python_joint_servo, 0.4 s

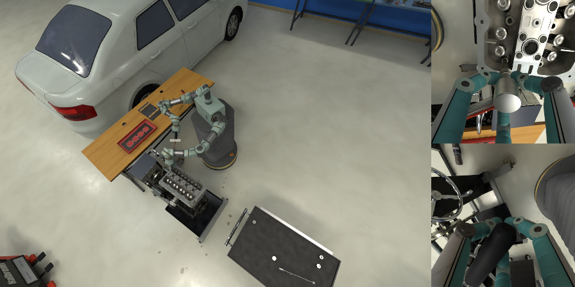R joints 82 33 -82 131 120 -127 -3, 409 -129 907, 20 -6 -98, -77 60 -20, 5, tips 0 -10 147, 9 5 147, -9 5 147. L joints 95 25 -89 67 119 -109 -51, 653 197 969, 17 5 -98, 59 79 14, 15, tips 0 21 146, 12 -4 145, -11 -6 145. Torso joints 324. Base. Camera 627 1046 2515, -25 -43 -87, -78 62 -9
right.servo_j([1.436, 0.583, -1.438, 2.282, 2.102, -2.209, -0.046])
right.gripper.move(0.005)
right.move_thumb(0.000, -0.010, 0.147)
right.move_index(0.009, 0.005, 0.147)
right.move_middle(-0.009, 0.005, 0.147)
left.servo_j([1.660, 0.444, -1.549, 1.170, 2.075, -1.899, -0.884])
left.gripper.move(0.015)
left.move_thumb(0.000, 0.021, 0.146)
left.move_index(0.012, -0.004, 0.145)
left.move_middle(-0.011, -0.006, 0.145)
torso.move(0.324)
base.move(0.000, 0.000, 0.000)

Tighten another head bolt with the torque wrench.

right.servo_j([1.444, 0.571, -1.442, 2.279, 2.106, -2.205, -0.033])
right.gripper.move(0.002)
right.move_thumb(0.000, -0.007, 0.145)
right.move_index(0.009, 0.005, 0.146)
right.move_middle(-0.010, 0.000, 0.146)
left.servo_j([1.657, 0.453, -1.548, 1.178, 2.073, -1.897, -0.886])
left.gripper.move(0.026)
left.move_thumb(0.001, -0.014, 0.123)
left.move_index(-0.018, 0.021, 0.115)
left.move_middle(0.015, 0.016, 0.121)
